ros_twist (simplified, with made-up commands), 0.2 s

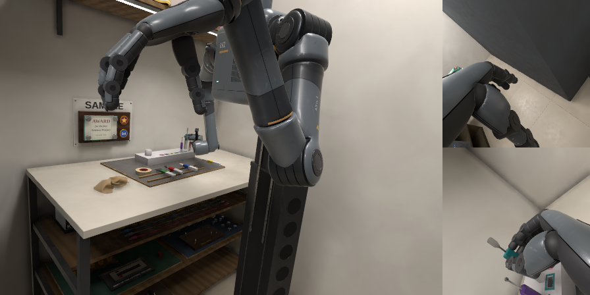R -18 -715 141, 44 -90 1, -90 -44 -1, 11, tips 17 32 124, 25 60 124, 6 59 125, -14 43 57. L 421 358 384, 1 0 -100, -100 0 -1, 96, tips 17 13 122, 29 -106 123, 6 -107 125, -18 -107 121. Base. Camera 502 704 402, -46 -87 -20, -89 44 11

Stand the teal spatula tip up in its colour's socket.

right_twist: {linear: {x: 0.000, y: 0.000, z: 0.000}, angular: {x: 0.00, y: 0.00, z: 0.00}}
right_gripper: {position: 0.000}
right_thumb: {thumb_x: 0.000, thumb_y: 0.000, thumb_z: 0.000}
right_index: {index_x: 0.000, index_y: 0.000, index_z: 0.000}
right_middle: {middle_x: 0.000, middle_y: -0.006, middle_z: -0.006}
right_ring: {ring_x: 0.000, ring_y: 0.000, ring_z: 0.000}
left_twist: {linear: {x: 0.000, y: 0.000, z: 0.000}, angular: {x: 0.00, y: 0.00, z: 0.00}}
left_gripper: {position: 0.096}
left_thumb: {thumb_x: 0.000, thumb_y: 0.000, thumb_z: 0.000}
left_index: {index_x: 0.000, index_y: 0.000, index_z: 0.000}
left_middle: {middle_x: 0.000, middle_y: 0.000, middle_z: 0.000}
left_ring: {ring_x: 0.000, ring_y: 0.000, ring_z: 0.000}
cmd_vel: {linear: {x: 0.000, y: 0.000}, angular: {z: 0.00}}
